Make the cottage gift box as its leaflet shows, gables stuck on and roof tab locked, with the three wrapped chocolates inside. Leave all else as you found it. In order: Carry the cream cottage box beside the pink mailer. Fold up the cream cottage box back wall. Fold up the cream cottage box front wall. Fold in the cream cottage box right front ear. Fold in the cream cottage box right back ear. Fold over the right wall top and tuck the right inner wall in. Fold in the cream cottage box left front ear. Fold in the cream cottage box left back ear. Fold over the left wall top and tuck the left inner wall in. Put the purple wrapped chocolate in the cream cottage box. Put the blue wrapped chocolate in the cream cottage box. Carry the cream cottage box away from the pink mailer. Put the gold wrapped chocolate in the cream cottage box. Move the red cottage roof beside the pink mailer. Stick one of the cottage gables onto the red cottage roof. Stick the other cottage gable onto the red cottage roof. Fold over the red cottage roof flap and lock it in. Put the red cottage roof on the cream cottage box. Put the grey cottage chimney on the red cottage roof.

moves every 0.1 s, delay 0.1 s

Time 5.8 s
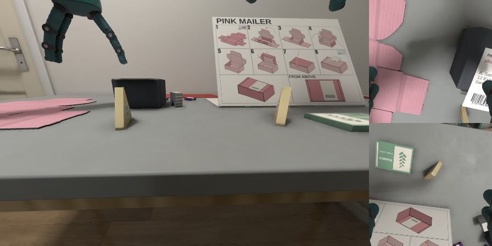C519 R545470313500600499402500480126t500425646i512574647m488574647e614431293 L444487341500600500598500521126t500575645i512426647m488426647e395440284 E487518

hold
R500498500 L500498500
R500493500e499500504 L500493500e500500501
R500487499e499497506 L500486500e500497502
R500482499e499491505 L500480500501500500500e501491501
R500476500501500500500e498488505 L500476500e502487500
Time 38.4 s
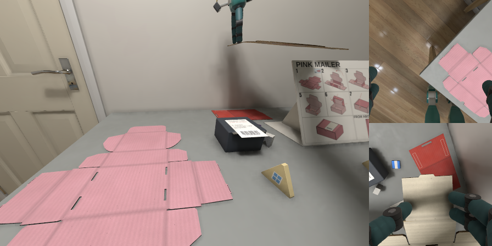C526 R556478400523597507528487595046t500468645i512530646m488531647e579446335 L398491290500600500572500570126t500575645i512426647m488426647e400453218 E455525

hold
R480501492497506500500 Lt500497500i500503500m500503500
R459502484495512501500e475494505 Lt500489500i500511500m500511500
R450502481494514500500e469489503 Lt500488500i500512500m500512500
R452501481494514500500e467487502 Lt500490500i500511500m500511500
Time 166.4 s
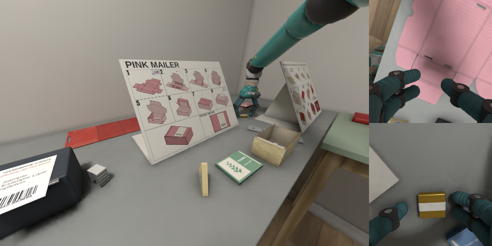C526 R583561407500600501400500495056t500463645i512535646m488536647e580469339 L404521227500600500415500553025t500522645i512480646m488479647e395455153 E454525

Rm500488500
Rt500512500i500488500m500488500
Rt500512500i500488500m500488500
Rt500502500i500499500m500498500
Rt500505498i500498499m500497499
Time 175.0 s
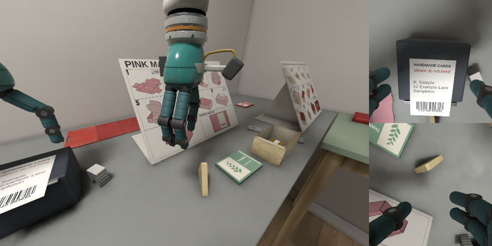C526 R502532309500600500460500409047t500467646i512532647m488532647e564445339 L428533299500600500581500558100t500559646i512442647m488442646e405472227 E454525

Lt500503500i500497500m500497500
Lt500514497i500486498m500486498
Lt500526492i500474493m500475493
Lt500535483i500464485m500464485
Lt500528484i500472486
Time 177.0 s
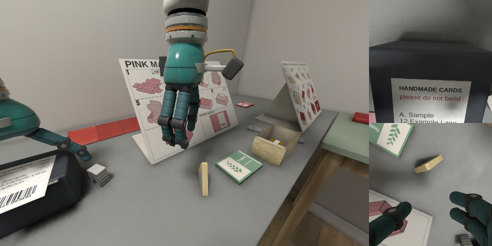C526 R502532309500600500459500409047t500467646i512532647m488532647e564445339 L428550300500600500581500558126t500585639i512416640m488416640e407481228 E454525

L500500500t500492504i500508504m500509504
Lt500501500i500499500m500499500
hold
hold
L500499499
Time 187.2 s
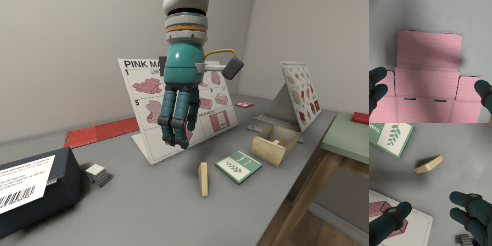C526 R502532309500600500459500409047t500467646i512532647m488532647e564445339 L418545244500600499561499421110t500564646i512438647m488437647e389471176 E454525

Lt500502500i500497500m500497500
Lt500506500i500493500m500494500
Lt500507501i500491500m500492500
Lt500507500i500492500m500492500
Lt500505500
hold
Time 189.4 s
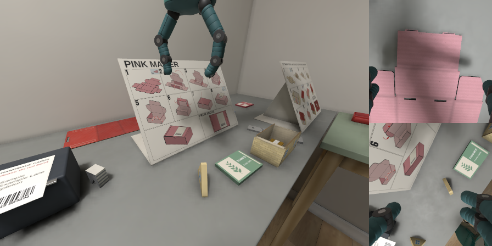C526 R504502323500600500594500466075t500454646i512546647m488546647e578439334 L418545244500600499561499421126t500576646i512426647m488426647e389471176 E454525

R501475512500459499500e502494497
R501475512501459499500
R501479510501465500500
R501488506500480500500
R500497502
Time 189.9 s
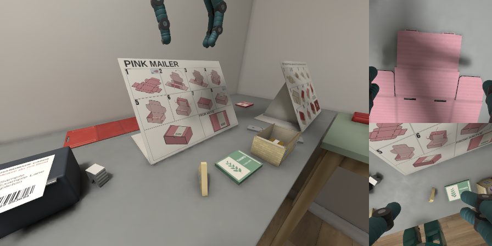C526 R504489329500600500593500537075t500454646i512546647m488546647e579437333 L418545244500600499561499421126t500576646i512426647m488426647e389471176 E454525

hold
hold
hold
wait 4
B500502500
B501505501
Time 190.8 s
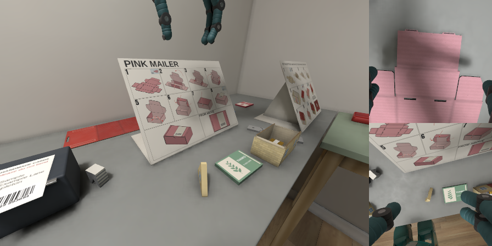C526 R504488330500600500591500542075t500454646i512546647m488546647e578437333 L418545244500600499561499421126t500576646i512426647m488426647e389471176 E454525

R500500499 B501507502
B501510502
B502513503
B502516504
B502519504
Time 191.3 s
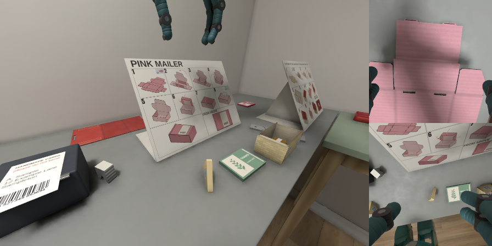C526 R505488330500600500591500542075t500454646i512546647m488546647e578437333 L417545244500600499561499421126t500576646i512426647m488426647e388471176 E454525

B503521504
B503523505
B503525505
B503527506
B504529506
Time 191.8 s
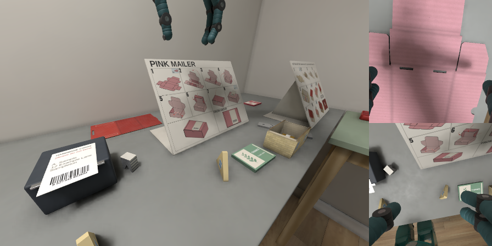C526 R505488330500600500591500542075t500454646i512546647m488546647e578437333 L417545244500600499561499421126t500576646i512426647m488426647e389471176 E454525

B504532507
B504533507
B504534508
B504536508
B505537508
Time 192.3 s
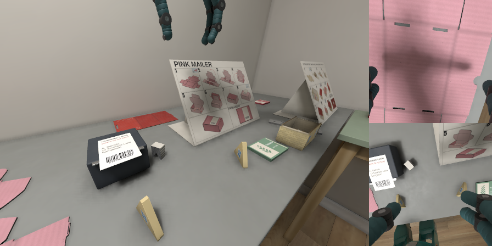C526 R505488330500600500591500542075t500454646i512546647m488546647e579437333 L418545244500600499561499421126t500576646i512426647m488426647e389471176 E454525

B505538508
B505538508
B505539508
B505539508
B504539509
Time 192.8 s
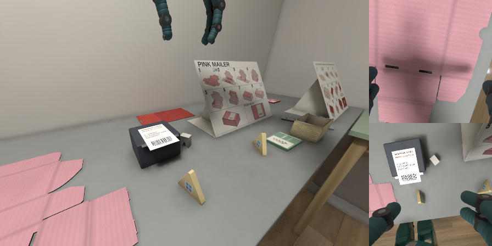C526 R505488330500600500591500542075t500454646i512546647m488546647e578437333 L418545244500600499561499421126t500576646i512426647m488426647e389471176 E454525

B504539509
B505539508
B505539508
B505538508
B505537508
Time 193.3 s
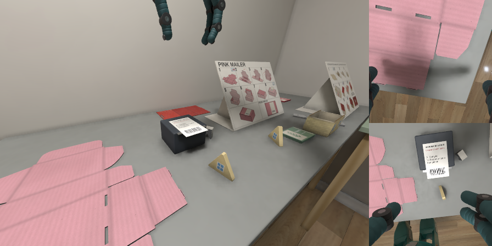C526 R505488330500600500591500542075t500454646i512546647m488546647e579437333 L418545244500600499561499421126t500576646i512426647m488426647e389471176 E454525

B504535508
B504534507
B504533507
B504531507
B504529507
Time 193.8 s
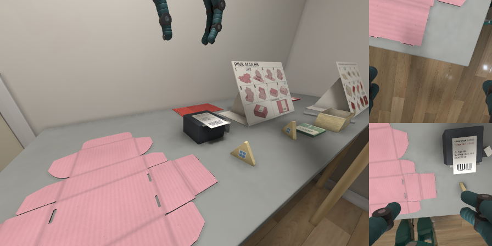C526 R505488330500600500591500542075t500454646i512546647m488546647e578437333 L418545244500600499561499421126t500576646i512426647m488426647e389471176 E454525

B503527506
B503525505
B503523505
B503521504
B502518504
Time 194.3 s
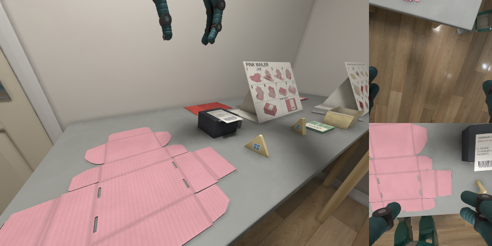C526 R505488330500600500591500542075t500454646i512546647m488546647e579437333 L418545244500600499561499421126t500576646i512426647m488426647e389471177 E454525

B502516503
B502513503
B501510502
B501507502
B501504501
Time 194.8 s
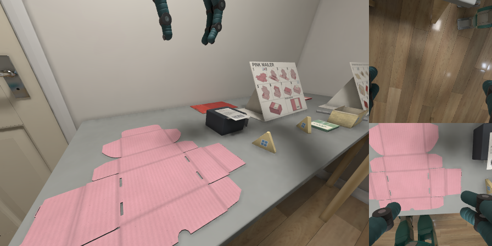C526 R505488330500600500591500542075t500454646i512546647m488546647e579437333 L418545244500600499561499421126t500576646i512426647m488426647e389471177 E454525

hold
hold
hold
hold
hold
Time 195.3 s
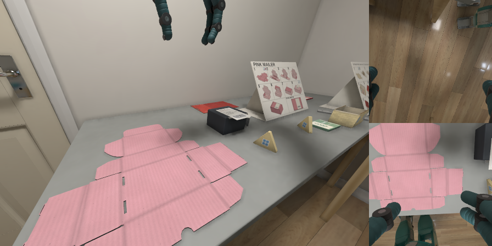C526 R505488330500600500591500542075t500454646i512546647m488546647e578437333 L417545244500600499561499421126t500576646i512426647m488426647e389471176 E454525

R500501500 L500501500
R499506501499500499500e497511505 L501506500499500499500e498510500
R499515501e495525511 L501515499e495524501
R499523501499500499500e494536514 L501522499499500499500e492535501
R499524501e496539513 L500524499e492538501
R500524500500500500500e497537511 L500525500e493537501
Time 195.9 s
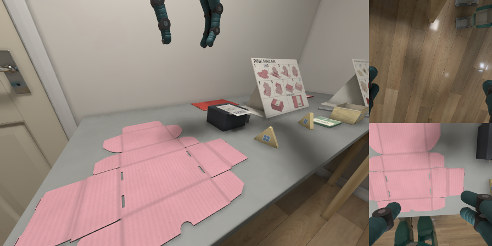C526 R504489330502600498591499542075t500454646i512546647m488546647e576441337 L418546244502600498561497421126t500576646i512426647m488426647e387475177 E454525

R501522499e498534508 L500522500e494533502
R501519499e498532507 L499519500e494530502
R500519500e497532507 L499519501e495531502
R500519500e497530506 L499518501e496530502
R501519500e498529505 L500519501e497529502
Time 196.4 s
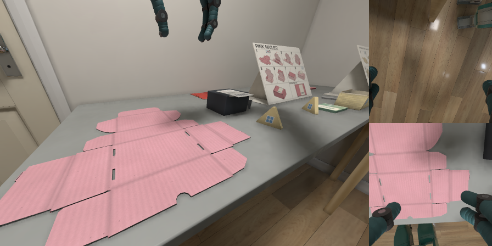C526 R503486332502600499590499543075t500454646i512546647m488546647e573444343 L416543245502600498561497421126t500576646i512426647m488426647e382478179 E454525

R501518499500500501500e498528504 L500518500500500501500e497527502
R500519499e498528504 L500518500e498527501
R500518500e497526504 L499517500e498526500
R500517500501500500500e496526504 L499517501501500500500e498526500
R501514500e495528505 L499515501501500501500e498526501
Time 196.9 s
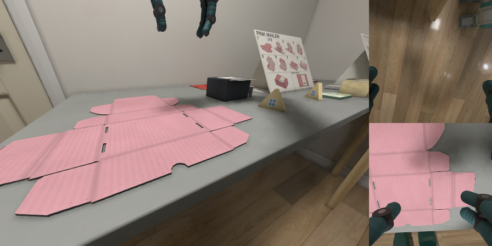C526 R502484333501600499591500542075t500454646i512546647m488546647e571447347 L415540246501600498561498421126t500576646i512426647m488426647e379481181 E454525

R501509499e494526506 L500510500e499522502
Re495515504 L500503501e500512501
hold
R499501500500500500500
hold
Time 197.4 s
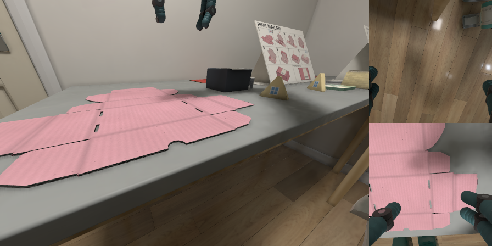C526 R501480333500600500591500542075t500454646i512546647m488546647e568450349 L414537247500600499561500421126t500576646i512426647m488426647e378482182 E454525

R500501500
E528500
hold
hold
hold
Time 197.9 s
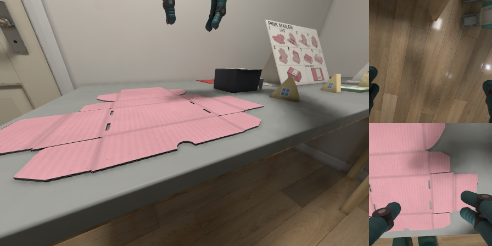C526 R508481333500600500593500536075t500454646i512546647m488546647e576450344 L415538253500600499555499417126t500576646i512426647m488426647e375483191 E458525

hold
hold
R511505520503500501500 L496497516507488499500t500495500i500505500m500505500
R522509540506500502500 L492493533513475498500t500488500i500512500m500512500
R527510547507500502500 L492491539515471496500t500489500m500512500
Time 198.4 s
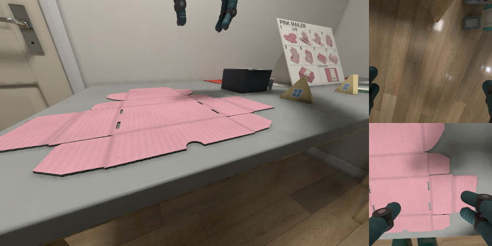C526 R513482336500600502594500533075t500454646i512546647m488546647e583449340 L415537258500600503559502419126t500574646i512428647m488428647e374483194 E460525

R526510547508500502500 L491492539515471494500t500490499i500510499m500511499
R525510547508500502500 L490492539515471492500t500493499i500510499m500511499
R526510547508500502500 L490492539515471491500t500494500i500511500m500512500
R526510547508500502500 L491493539515472490500t500494500i500512500m500513500
R526511547508500502500 L491492539515473488500t500493500i500512500m500513500
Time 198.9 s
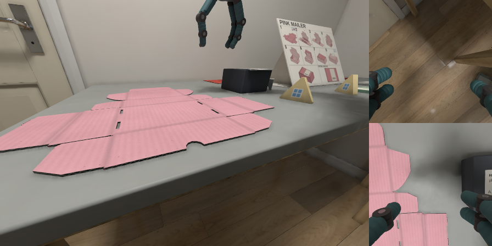C526 R528487362496599515594498533075t500454646i512546647m488546647e598436323 L411532281504595531593508465095t500558646i512446647m488447646e375487196 E460525

R526511547508500502500e505496492 L491492539515474486500t500492500i500512500m500512500
R526510546508500501500e504500496 L491493539515474485500t500492500i500512500m500512500
R525510546508500501500e501501499 L491493539515475483500t500491500i500512500m500512500
R526511547508500502500e500503501 L491492539515476481500t500491500i500512500m500510500
R526511546508500502500 L491492539514477480500t500491500i500505500m500505500
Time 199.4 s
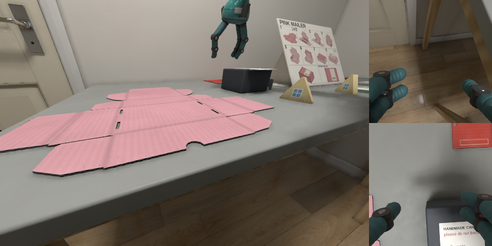C526 R542493388493596528594497533075t500454646i512546647m488546647e600433319 L406528303506581558598483513065t500547646i512464647m488466646e378497200 E460525

R525510546508500502500 L491493539514478479500t500489500i500505500m500503500
R525511547508500501500 L491493540514479478500t500488500
R525511547508500501500 L491493540514481477500t500498500i500503500m500503500
R526511546508500502500 L491492539514482476500t500492498i500508498m500508498
R526511546508500502500 L491492539514483475500t500497500i500502500m500501500
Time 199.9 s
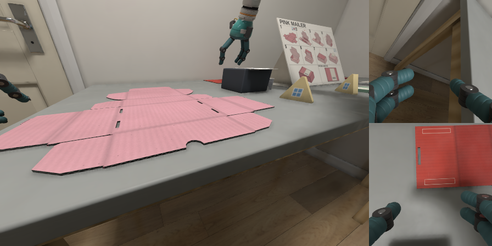C526 R557498413490590541594495533075t500454646i512546647m488546647e598438324 L401523325508561579570440539044t500533646i512472647m488472646e386510209 E460525

R525511546508501502500 L491493540513485474500t500491498i500505499m500504499
R525511547508501502500 L491493540513487473500t500499501i500496501m500496501
R525511547508500502500 L491492540514488472500
R523511543507500501500 L491493537513490473500
R514507527 L494496522508494483500t500501500
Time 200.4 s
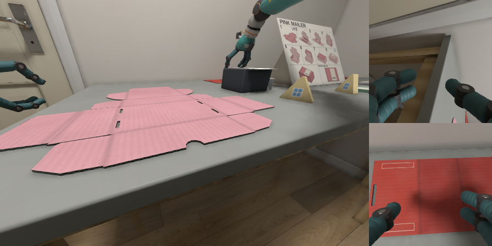C526 R572504439487583554594494532075t500454646i512546647m488546647e592450334 L396518348510535593518407533037t500528645i512474647m488473646e398520222 E460525

R503502509502500501500 L498499507
hold
hold
hold
hold
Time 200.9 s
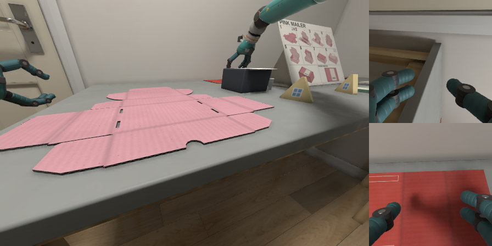C526 R575505446486581557594493532075t500454646i512546647m488546647e588455338 L395517353509527596502404527040t500529645i512472647m488472646e402522227 E460525

hold
L501500501
hold
hold
hold
R498509503
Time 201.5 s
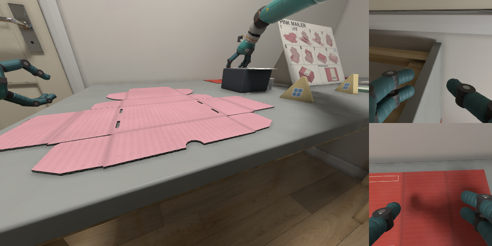C526 R575505446486581557594493532075t500454646i512546647m488546647e589455338 L395517354509527596503404527040t500529645i512472647m488472646e402522227 E460525

R496518506500499499500
R495522505
R497521503
R499519501
R500515501
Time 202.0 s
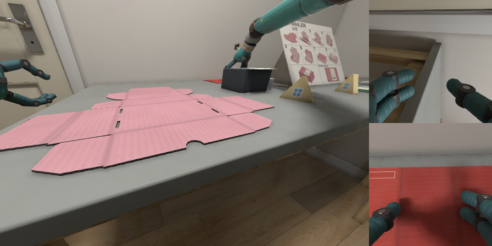C526 R573515448487581557594492533075t500454646i512546647m488546647e586460340 L395517354509527596503404527040t500529645i512472647m488472646e402522227 E460525

R500512500
R500509500
R500508500
Rt500499500
Rm500501500
hold
R498507499
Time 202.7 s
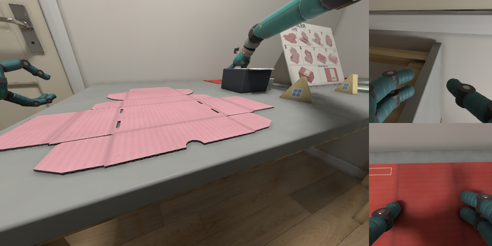C526 R574518448486580558594492533075t500453646i512546647m488545647e586462341 L395517354509527596503404527040t500529645i512472647m488472646e402522227 E460525

R486506495
R474505491t500499500e502490498
R467505489
R466505488t500496500m500498500
R466505488
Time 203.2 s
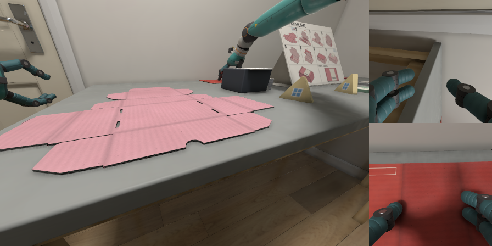C526 R563518445486581558594492533074t500456645i512546647m488548647e587458340 L395517354509527596503404527040t500529645i512472647m488472646e402522227 E460525

R468504489t500495500 L500500500
R479504493499499499500t500495500m500497500
Rt500494500
hold
hold
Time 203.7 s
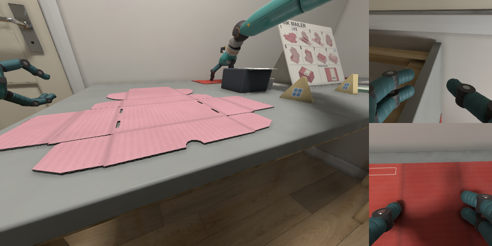C526 R553518441486581557594493533075t500453645i512546647m488546646e587457339 L395517354509527596503404527040t500529645i512472647m488472646e402522227 E460525

hold
hold
R486504495t500499500
R473504491
R466504488t500499500
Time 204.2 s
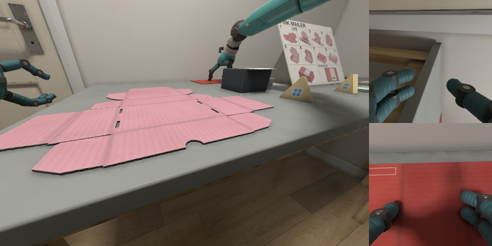C526 R549518440486581557594493533078t500451645i512546647m488547646e587457340 L395517354509527596503404527040t500529645i512472647m488472646e402522227 E460525

R466504488t500499500
R466504488t500500501
R466504488t500500501m500497500
R467504488
R467504488
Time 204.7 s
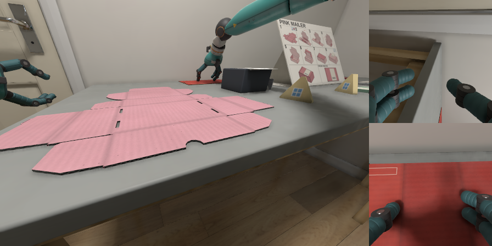C526 R532518434486581557594493533077t500452646i512546647m488548647e584458341 L395517354509527596503404527040t500529645i512472647m488472646e402522227 E460525

R466504487t500500499m500496500
R467504487m500495500
R467504488t500502500i500498500m500497500
R469504489t500505500i500496500m500495500e485503508
R480504492t500504501m500495500
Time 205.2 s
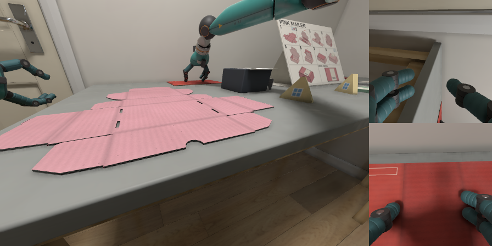C526 R515518428486581557594493533076t500453645i512545647m488549646e578461345 L395517354509527596503404527040t500529645i512472647m488472646e402522227 E460525

Rt500502500i500498500m500495500
R499504499t500500501i500501500m500495500
Rt500499500m500496500
R497504499t500498500i500502500
R484504494
R469504488
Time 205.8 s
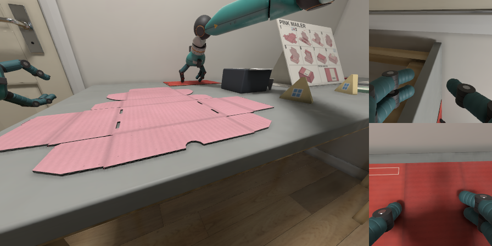C526 R512519427486581557594493533075t500455645i512543647m488550646e576461346 L395517354509527596503404527040t500529645i512472647m488472646e402522227 E460525

R462504486i500501500m500497500
R462504486
R462504485
R462504485
R462504485
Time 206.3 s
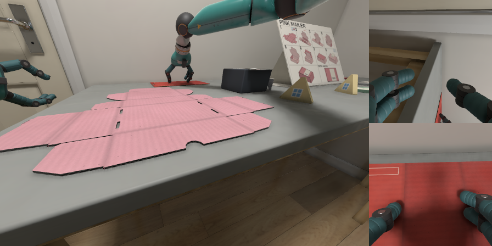C526 R494519421486581557594493533076t500455645i512544647m488550646e565465349 L395517354509527596503404527040t500529645i512472647m488472646e402522227 E460525

R462504486t500497500
R461504486
R462504486
R462504485
R462504485
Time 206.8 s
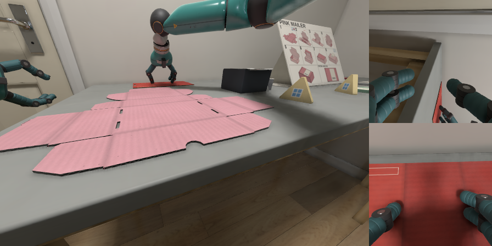C526 R473519414486581557594493533076t500454645i512544647m488550646e550469352 L395517354509527596503404527040t500529645i512472647m488472646e402522227 E460525

R462504485
R462504485
R462504485
R463504486
R464504486
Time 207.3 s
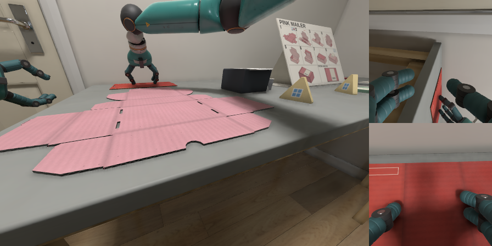C526 R453519406486581557594493533076t500454645i512544647m488550646e533471351 L395517354509527596503404527040t500529645i512472647m488472646e402522227 E460525

R465504486
R468504488499500499500
R471504489
R474504489500500500500
R475503490500499501500
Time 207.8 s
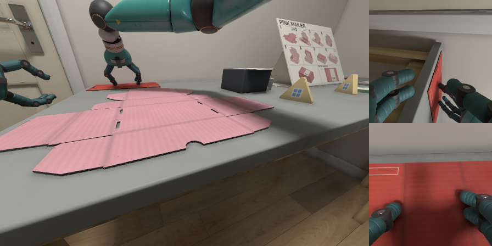C526 R436519400486581557594493533076t500454645i512545647m488550646e515472347 L395517354509527596503404527040t500529645i512472647m488472646e402522227 E460525

R475503491499499502500
R475502490498500503500
R475501490498500504500t500503501i500498500m500492501
R475501490498500504500t500506500i500496500m500489501
R475502490499500504500t500506500i500496500
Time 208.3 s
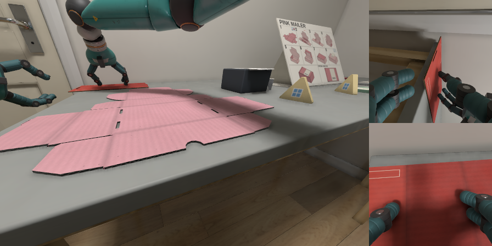C526 R423519395483581555594497534079t500453645i512544647m488553646e504472341 L395517354509527596503404527040t500529645i512472647m488472646e402522227 E460525

R476502491499500503500
R485503494t500496500i500504500m500494501
R494503497499500502500i500505500m500493501
hold
Rm500491501
